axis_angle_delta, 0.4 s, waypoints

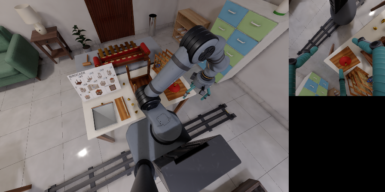R 203 -330 340, 0 0 -100, 0 100 0, 128. Base. Camera 1 142 978, 45 -20 -87, -41 -91 0

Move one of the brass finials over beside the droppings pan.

position: 1.1 0.7 0.0; rotation: 0.01 0.00 -1.00 4.0; gripper: 8.7
